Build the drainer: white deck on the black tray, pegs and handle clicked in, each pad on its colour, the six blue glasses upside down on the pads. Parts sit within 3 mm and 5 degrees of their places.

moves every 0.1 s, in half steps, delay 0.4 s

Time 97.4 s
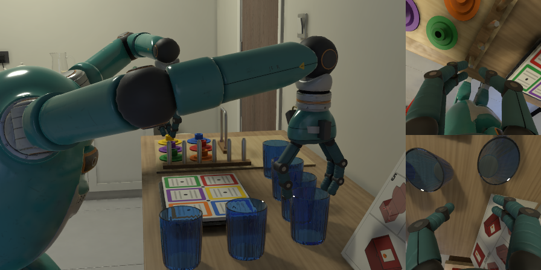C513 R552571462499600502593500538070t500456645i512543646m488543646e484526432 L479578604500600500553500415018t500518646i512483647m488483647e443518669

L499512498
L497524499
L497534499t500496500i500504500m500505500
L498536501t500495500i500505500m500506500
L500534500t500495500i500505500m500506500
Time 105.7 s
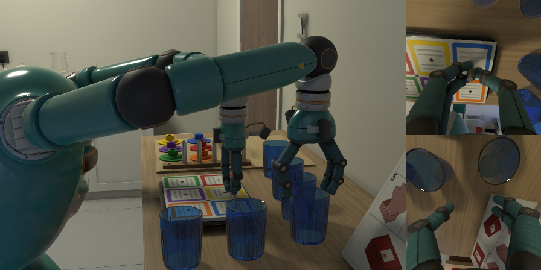C513 R552571462499600502593500538070t500456645i512543646m488543646e484526432 L520588507501600502512502401000t500508644i512491645m488497644e486528573

L500514500
L498514501
hold
L498514501
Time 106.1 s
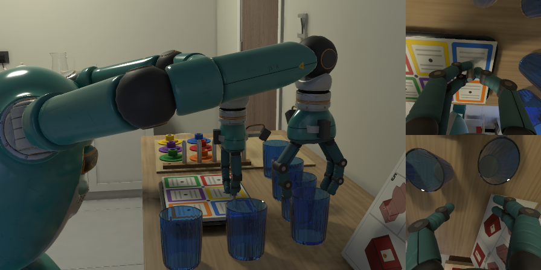C513 R552571462499600502593500538070t500456645i512543646m488543646e484526432 L520589507501600502512502401000t500508644i512491645m488497644e486529573

hold
hold
L498516501m500502499
Lt500496498i500504499m500498500
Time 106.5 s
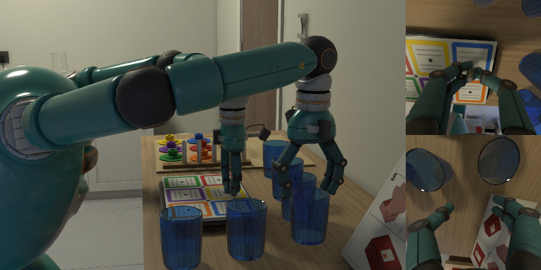C513 R552571462499600502593500538070t500456645i512543646m488543646e484526432 L520589507501600502512502401000t500508644i512491645m488497644e486528573

Lt500504500i500497500m500491501
Lt500509501i500492501m500486502
L499506503t500510501i500492501m500484503
L500486504t500507501i500493501m500486503
L499462503i500497501m500494502
L498448504i500499500m500499500
L496440512i500501500m500501500
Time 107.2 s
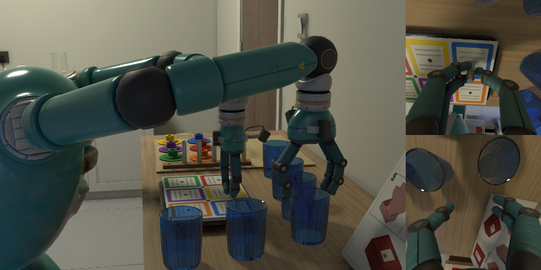C513 R552571462499600502593500538070t500456645i512543646m488543646e484526432 L520590507500600503512502401009t500514645i512486646m488490645e486529573

L493442526m500502500
L486450549t500499500m500501500e502458560
L478464570
L472476591498500501500
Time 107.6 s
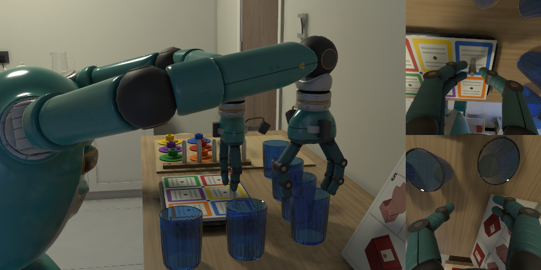C513 R552571462499600502593500538070t500456645i512543646m488543646e484526432 L519582508500600502512502401021t500519645i512482647m488481647e485524574

L468486603
L467492608
L467496608
L467500608e479492613
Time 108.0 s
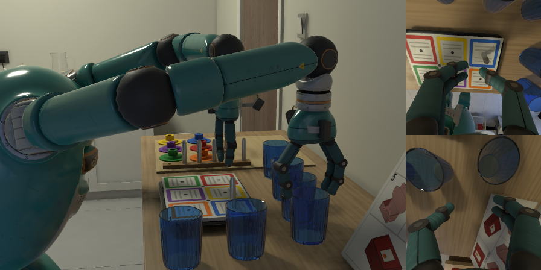C513 R552571462499600502593500538070t500456645i512543646m488543646e484526432 L516572520501600502512502401019t500518645i512483646m488482647e486516591

L467502608500502500500e471494608
L467504608e465500605
L468508607e460506601
L468510607e451508599
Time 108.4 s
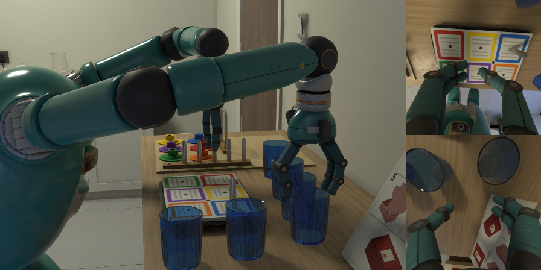C513 R552571462499600502593500538070t500456645i512543646m488543646e484526432 L509570543500600501512501401019t500518645i512483646m488482647e484514617

L468514607e443510597
L467518606
L467518606
L470520602
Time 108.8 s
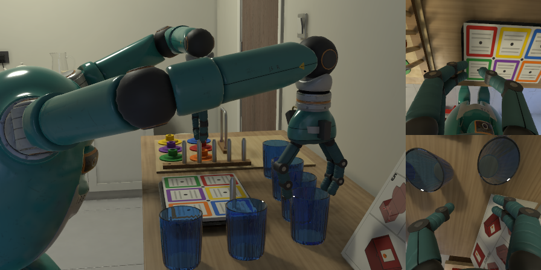C513 R552571462499600502593500538070t500456645i512543646m488543646e484526432 L501572567501600501512501401019t500518645i512483646m488482647e474514640

L472520594500500500500
L477518576
L482514554
L490508530
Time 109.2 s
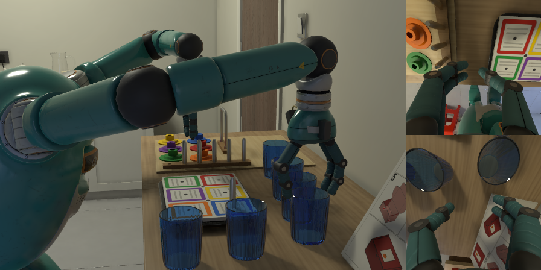C513 R552571462499600502593500538070t500456645i512543646m488543646e484526432 L494575589500600500512500401019t500518645i512483646m488482647e460519659

L497502511
hold
L501500502
hold
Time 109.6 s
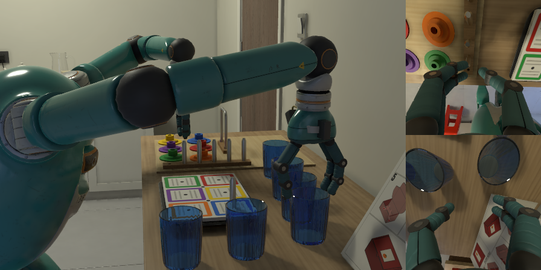C513 R552571462499600502593500538070t500456645i512543646m488543646e484526432 L489579604500600500511500401019t500518645i512483646m488482647e449522668

hold
hold
L500506500
L500514500
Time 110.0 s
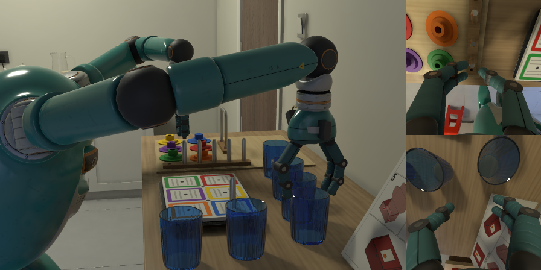C513 R552571462499600502593500538070t500456645i512543646m488543646e484526432 L489579605500600500511500401019t500518645i512483646m488482647e448522668

L500524500e502502499
L500532500t500496500i500504500m500504500e502502499
L500534500t500495500i500505500m500505500
L500532500t500495500m500505500
L500524500t500495500i500505500m500505500
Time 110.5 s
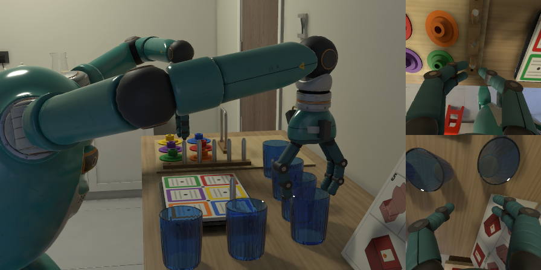C513 R552571462499600502593500538070t500456645i512543646m488543646e484526432 L489581605500600500512500401019t500518645i512483646m488482647e448522668

L500512500t500495500i500505500m500505500
L500504500t500495500i500505500m500505500
Lt500499499i500501499m500501499
Lt500496497i500503498m500503498
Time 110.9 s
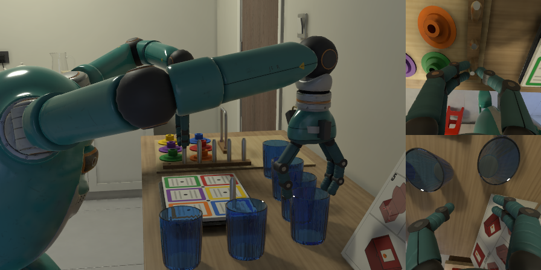C513 R552571462499600502593500538070t500456645i512543646m488543646e484526432 L489588605500600500511500401009t500513645i512487646m488487647e449524668

Lt500492496i500505497m500505497
L500496500i500506498m500506498
L499490498
L500480493i500506498
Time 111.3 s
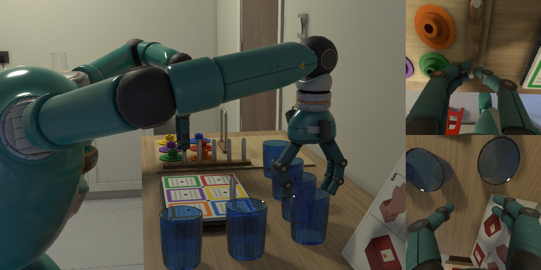C513 R552571462499600502593500538070t500456645i512543646m488543646e484526432 L489588605500600500512500401005t500511646i512489647m488489647e449524668

L501474483t500493497
L503470463
L505470440
L505474414501500502500
